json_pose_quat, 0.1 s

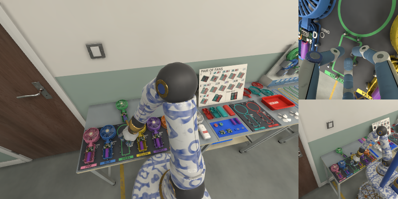R 370 211 36, 9 37 -92, -19 -90 -38, 17, tips 0 -16 147, 14 9 147, -14 8 147. Base. Camera 41 135 731, 67 -14 -73, -20 -98 0
{"arm": {"position": [0.370, 0.211, 0.036], "rotation": [0.193, -0.975, 0.104, -0.025], "gripper": 0.017, "thumb": [0.000, -0.016, 0.147], "index": [0.014, 0.009, 0.147], "middle": [-0.014, 0.008, 0.147]}, "base": [0.000, 0.000, 0.000]}

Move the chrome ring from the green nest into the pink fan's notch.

{"arm": {"position": [0.370, 0.211, 0.033], "rotation": [0.196, -0.975, 0.100, -0.024], "thumb": [0.000, -0.017, 0.146], "index": [0.015, 0.009, 0.147], "middle": [-0.014, 0.009, 0.147]}}
